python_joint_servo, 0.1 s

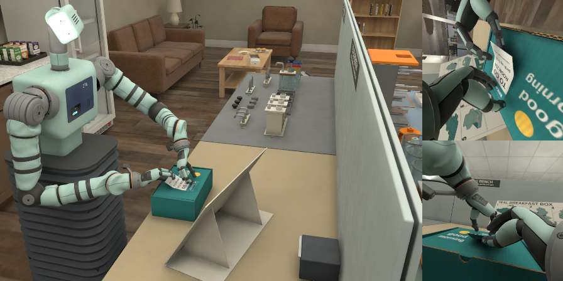R joints -2 10 -25 109 6 -10 43, 450 -42 113, 55 68 -48, 76 -16 63, 15, tips 13 25 105, 17 53 105, 3 54 105. L joints 48 24 -48 91 61 -65 -23, 529 -9 101, 53 5 -85, -3 100 5, 35, tips 13 -16 104, 18 -63 105, 4 -63 105. Torso joints 282. Base. Camera 947 -1302 878, -23 88 -41, 97 25 -1
right.servo_j([-0.036, 0.175, -0.443, 1.899, 0.099, -0.172, 0.744])
right.gripper.move(0.015)
right.move_thumb(0.013, 0.025, 0.105)
right.move_index(0.017, 0.053, 0.105)
right.move_middle(0.003, 0.054, 0.105)
left.servo_j([0.843, 0.423, -0.830, 1.590, 1.057, -1.127, -0.403])
left.gripper.move(0.035)
left.move_thumb(0.013, -0.016, 0.104)
left.move_index(0.018, -0.063, 0.105)
left.move_middle(0.004, -0.063, 0.105)
torso.move(0.282)
base.move(0.000, 0.000, 0.000)

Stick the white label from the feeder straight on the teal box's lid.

right.servo_j([-0.033, 0.175, -0.442, 1.896, 0.100, -0.172, 0.745])
right.move_thumb(0.013, 0.025, 0.104)
left.servo_j([0.841, 0.421, -0.833, 1.576, 1.054, -1.116, -0.415])
